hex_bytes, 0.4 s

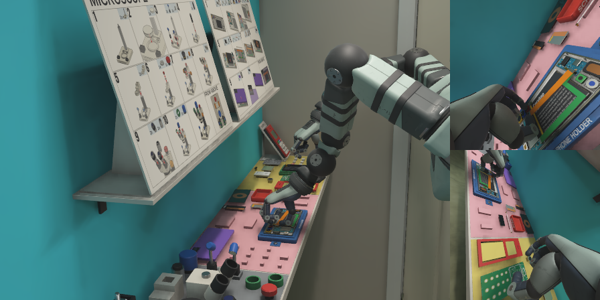R 228 505 1572, 0 100 -1, -95 0 -31, 22, tips 14 16 90, 13 63 92, 5 37 62, -8 34 56. L 101 573 1235, -12 98 -14, 97 8 -24, 6, tips 14 -26 90, 15 -53 92, 5 -36 62, -8 -34 56. Base. Camera 591, -1 28 96, 100 5 0

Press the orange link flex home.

800800800800800800BC18008008008008008008008008008008008008A37E57907ED8A67E7ECF800800800800800800800800800800800800800800800
